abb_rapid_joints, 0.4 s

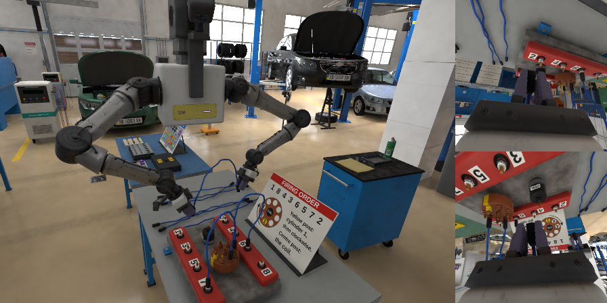R joints 65 44 -113 115 56 -34 -3, 362 -104 250, 4 51 -86, -100 8 0, 17. L joints 38 65 -106 131 16 -34 17, 205 201 221, 13 -49 -86, 96 26 0, 17. Torso joints 681. Base. Camera 1182 -300 849, -85 37 -37, 38 92 4
T_ROB_R: MoveAbsJ [65.4,43.7,-112.9,115.0,55.6,-33.7,-3.1], vmax, fine, tool0;
T_ROB_R: g_MoveTo 16.6;
T_ROB_L: MoveAbsJ [38.0,65.4,-106.4,130.5,16.0,-34.2,17.1], vmax, fine, tool0;
T_ROB_L: g_MoveTo 16.6;
Set_torso [681.4];
Set_base [0.0,0.0,0.0];

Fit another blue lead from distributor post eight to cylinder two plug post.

T_ROB_R: MoveAbsJ [69.0,33.3,-112.5,94.3,85.1,-24.1,-26.6], vmax, fine, tool0;
T_ROB_R: g_MoveTo 0.0;
T_ROB_L: MoveAbsJ [32.0,58.3,-99.5,124.1,9.9,-30.9,25.1], vmax, fine, tool0;
T_ROB_L: g_MoveTo 0.0;
Set_base [0.0,-0.2,0.0];
